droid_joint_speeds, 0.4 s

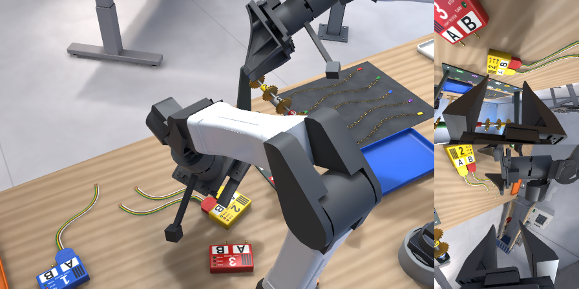R joints 42 21 68 37 66 43, 376 118 269, 28 81 -52, -34 59 73, 48. L joints -1 -9 125 52 59 -71, 326 256 70, 19 -50 -84, 95 31 4, 68. Camera -134 586 757, 57 -43 -70, -61 -79 -1

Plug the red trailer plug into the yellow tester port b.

[-0.05, -0.04, 0.08, -0.06, -0.24, -0.06, 0.36, -0.07, -0.22, 0.26, 0.00, -0.20, -0.59, 0.09]
